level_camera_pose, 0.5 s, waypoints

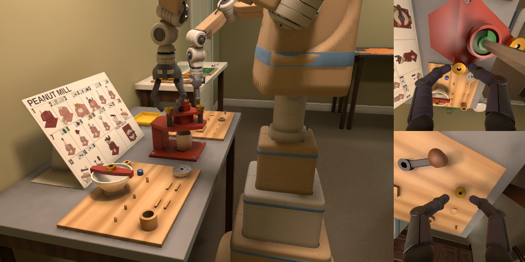R -10 412 1380, -1 100 0, -12 0 99, 39, tips 0 -28 146, 0 28 147. L -99 293 955, 0 100 0, 100 0 -10, 33, tips 0 25 146, 0 -24 146. Base. Camera 478, -1 37 93, 100 2 0
R498603595499600500488500599039t500500500i500500500 L475573489500600500600500490033t500500500i500500500 B500500500

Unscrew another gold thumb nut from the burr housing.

R498603595499600500488500599040i500501500 L475574489500600501600500493021t500493500i500507500
